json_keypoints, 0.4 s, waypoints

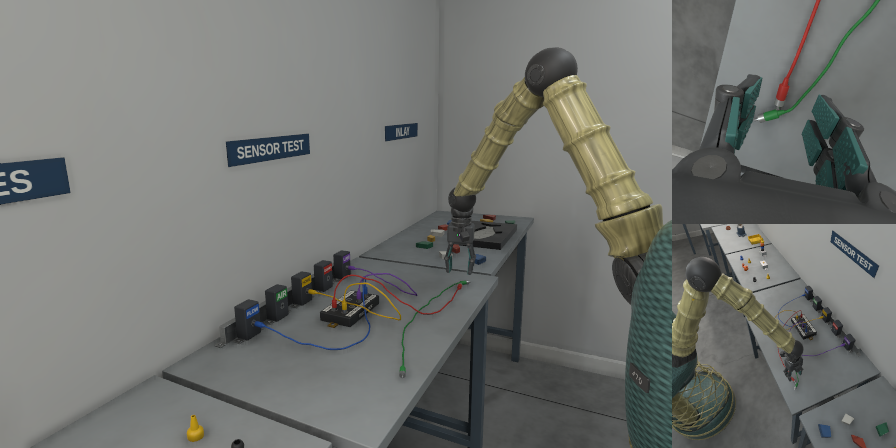R 403 -702 79, 1 -1 -100, 95 -30 1, 56. Base. Camera 666 799 590, 9 -97 -23, -100 -9 -4
{"arm": {"points": [401.7, -700.5, 199.1, 366.5, -690.2, 78.7, 438.7, -712.9, 79.4]}, "base": [0.0, 0.0, 0.000]}

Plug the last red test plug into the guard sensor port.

{"arm": {"points": [398.9, -701.9, 195.5, 363.7, -691.8, 75.1, 435.8, -714.7, 75.9]}}
